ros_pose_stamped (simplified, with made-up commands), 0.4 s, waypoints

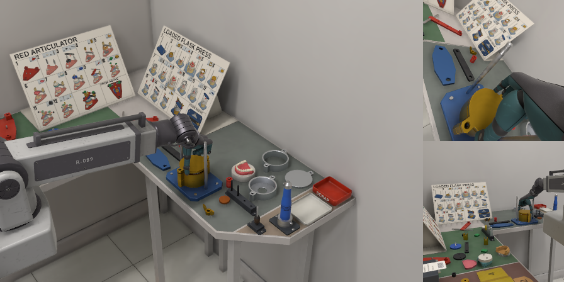R 644 61 924, 0 2 -100, 84 54 1, 55, tips 14 -9 122, 16 90 122, 7 33 70, -8 29 64, -17 31 57. Base. Camera -122 -1188 2029, 45 68 -57, 83 -56 -1
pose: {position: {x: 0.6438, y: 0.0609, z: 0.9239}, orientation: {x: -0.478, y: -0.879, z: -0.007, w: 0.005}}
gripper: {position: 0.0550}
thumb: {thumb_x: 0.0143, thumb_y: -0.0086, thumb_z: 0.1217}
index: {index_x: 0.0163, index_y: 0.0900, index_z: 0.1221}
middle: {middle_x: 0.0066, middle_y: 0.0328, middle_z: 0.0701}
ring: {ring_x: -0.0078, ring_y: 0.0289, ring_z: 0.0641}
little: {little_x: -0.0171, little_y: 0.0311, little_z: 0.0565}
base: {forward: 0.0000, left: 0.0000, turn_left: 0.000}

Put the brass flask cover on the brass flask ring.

pose: {position: {x: 0.6437, y: 0.0608, z: 0.9176}, orientation: {x: -0.477, y: -0.879, z: -0.007, w: 0.005}}
gripper: {position: 0.0486}
thumb: {thumb_x: 0.0130, thumb_y: -0.0135, thumb_z: 0.1207}
index: {index_x: 0.0164, index_y: 0.0920, index_z: 0.1221}
middle: {middle_x: 0.0066, middle_y: 0.0330, middle_z: 0.0699}
ring: {ring_x: -0.0080, ring_y: 0.0291, ring_z: 0.0629}
little: {little_x: -0.0166, little_y: 0.0311, little_z: 0.0573}
base: {forward: 0.0001, left: 0.0000, turn_left: 0.000}
